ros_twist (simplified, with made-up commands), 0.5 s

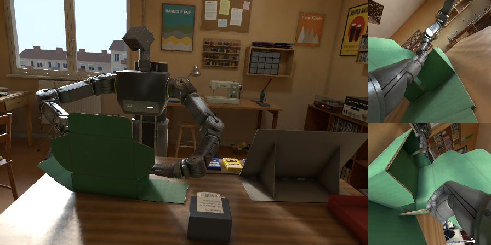R 606 -110 68, 45 6 -89, 38 89 25, 0, tips 9 46 85, 18 32 86, 6 38 52, -8 37 47, -19 35 42. L 554 143 19, 3 -59 -80, -9 80 -59, 23, tips 47 -89 60, 22 -119 82, 4 -129 86, -15 -122 82, -33 -104 71. Base. Camera 1424 346 494, -96 -8 -25, -10 99 6

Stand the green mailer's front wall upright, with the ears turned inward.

right_twist: {linear: {x: 0.000, y: 0.000, z: 0.001}, angular: {x: 0.00, y: 0.00, z: 0.00}}
right_gripper: {position: 0.000}
right_thumb: {thumb_x: -0.003, thumb_y: -0.016, thumb_z: 0.010}
right_index: {index_x: -0.004, index_y: 0.017, index_z: 0.012}
right_middle: {middle_x: 0.000, middle_y: -0.001, middle_z: 0.005}
right_ring: {ring_x: 0.000, ring_y: -0.003, ring_z: 0.004}
right_little: {little_x: 0.002, little_y: -0.002, little_z: 0.004}
left_twist: {linear: {x: 0.011, y: -0.001, z: -0.004}, angular: {x: 0.00, y: 0.06, z: 0.00}}
left_gripper: {position: 0.027}
left_thumb: {thumb_x: -0.001, thumb_y: 0.003, thumb_z: 0.004}
left_index: {index_x: 0.000, index_y: 0.000, index_z: 0.000}
left_middle: {middle_x: 0.000, middle_y: 0.000, middle_z: 0.000}
left_ring: {ring_x: 0.000, ring_y: 0.000, ring_z: 0.000}
left_little: {little_x: -0.002, little_y: 0.001, little_z: 0.000}
cmd_vel: {linear: {x: 0.000, y: 0.000}, angular: {z: 0.000}}
